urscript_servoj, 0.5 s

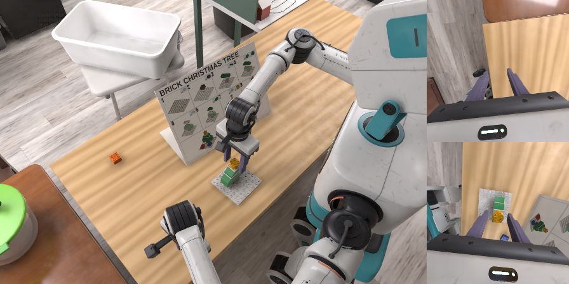R joints 100 0 -95 89 -80 85 11, 389 75 110, 0 0 -100, 97 -23 0, 54. L joints 80 84 -75 119 -89 95 -68, 360 390 102, 0 0 -100, 97 -23 0, 54. Torso joints 374. Base. Camera 168 575 1001, 30 -49 -82, -86 -51 0
servoj([1.7466, 0.0054, -1.6633, 1.5457, -1.3925, 1.4865, 0.1833]) # right
rq_move(146) # right
servoj([1.4016, 1.4586, -1.3165, 2.0782, -1.5470, 1.6541, -1.1822]) # left
rq_move(148) # left
set_torso([0.374])
set_base([0.000, 0.000, 0.0000])

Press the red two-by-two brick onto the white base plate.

servoj([1.8266, 0.0867, -1.5873, 1.6274, -1.3180, 1.5621, 0.1870]) # right
servoj([1.4017, 1.4582, -1.3164, 2.0789, -1.5471, 1.6545, -1.1811]) # left
set_base([0.000, 0.000, 0.0003])
